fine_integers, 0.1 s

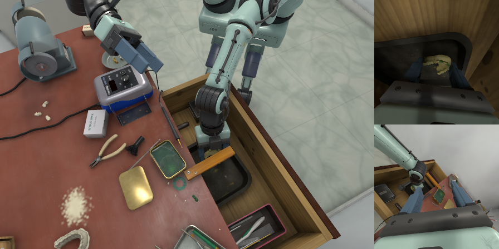R 521 -133 972, 37 86 -35, 68 0 73, 71. L 577 53 670, 31 18 -93, -50 87 0, 65. Camera 803 75 1343, -40 -19 -90, -34 94 -4
52138,-13310,97236,-12587,-21072,-16956,7091,57739,5345,66981,-7194,26906,1318,6483

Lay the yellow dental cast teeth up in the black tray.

52162,-13327,97206,-12599,-21070,-16955,7091,57738,5346,66281,-7197,26904,1310,6306
